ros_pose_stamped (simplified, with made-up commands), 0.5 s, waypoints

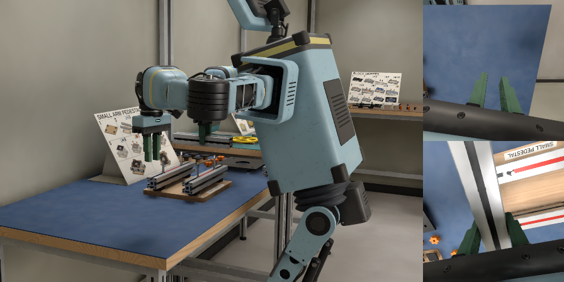R 390 -124 169, 0 -1 -100, 1 100 -1, 40. L 302 414 213, 0 0 -100, 23 97 0, 22. Base. Camera -474 1698 525, 41 -89 -17, -91 -42 1
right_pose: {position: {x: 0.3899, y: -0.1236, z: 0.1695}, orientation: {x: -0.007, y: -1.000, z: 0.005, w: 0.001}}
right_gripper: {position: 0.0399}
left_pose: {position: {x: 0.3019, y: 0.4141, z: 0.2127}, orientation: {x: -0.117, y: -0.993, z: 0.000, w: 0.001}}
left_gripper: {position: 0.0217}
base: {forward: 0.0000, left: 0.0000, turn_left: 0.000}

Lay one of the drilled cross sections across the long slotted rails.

right_pose: {position: {x: 0.3848, y: -0.0601, z: 0.1661}, orientation: {x: 0.001, y: -1.000, z: 0.004, w: -0.001}}
right_gripper: {position: 0.0007}
left_pose: {position: {x: 0.3016, y: 0.4144, z: 0.2119}, orientation: {x: -0.117, y: -0.993, z: 0.000, w: 0.001}}
